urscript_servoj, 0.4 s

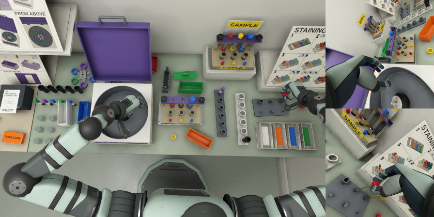R joints 140 68 37 89 48 -6 -69, 543 -449 143, 2 0 -100, 100 2 2, 10, tips 13 25 105, 21 47 106, 6 48 106, -8 35 50. L joints 151 62 51 127 52 -15 -58, 427 201 213, -1 -1 -100, -78 62 0, 36, tips 12 -15 104, 20 -63 106, 5 -64 106, -8 -34 55. Torso joints 667. Base. Camera 228 81 1036, 25 1 -97, 4 -100 0
servoj([2.4474, 1.1817, 0.6460, 1.5586, 0.8324, -0.0976, -1.2077]) # right
rq_move(223) # right
set_thumb([0.013, 0.025, 0.105]) # right
set_index([0.021, 0.047, 0.106]) # right
set_middle([0.006, 0.048, 0.106]) # right
set_ring([-0.008, 0.035, 0.050]) # right
servoj([2.6290, 1.0799, 0.8968, 2.2197, 0.9124, -0.2553, -1.0057]) # left
rq_move(141) # left
set_thumb([0.012, -0.015, 0.104]) # left
set_index([0.020, -0.063, 0.106]) # left
set_middle([0.005, -0.064, 0.106]) # left
set_ring([-0.008, -0.034, 0.055]) # left
set_torso([0.667])
set_base([0.000, 0.000, 0.0000])

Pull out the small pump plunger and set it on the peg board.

servoj([2.4090, 1.2004, 0.6328, 1.5784, 0.7770, -0.0646, -1.2087]) # right
rq_move(255) # right
set_thumb([0.014, 0.032, 0.103]) # right
set_index([0.019, 0.043, 0.105]) # right
set_middle([0.006, 0.046, 0.105]) # right
rq_move(142) # left
set_thumb([0.012, -0.014, 0.104]) # left
set_ring([-0.009, -0.034, 0.055]) # left
